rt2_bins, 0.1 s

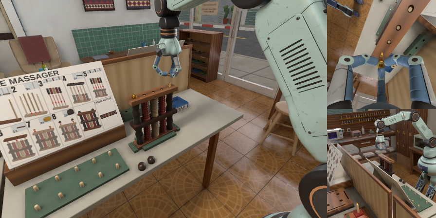R 547 -83 1112, -2 0 -100, 100 -1 -2, 15, tips 0 -16 131, 13 7 130, -14 8 130. Base. Camera 31 322 1360, 69 -50 -53, -59 -80 -2

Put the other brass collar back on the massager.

0 128 128 124 128 128 129 254 128 128 128 128 128 128 128 128 128 128 128 128
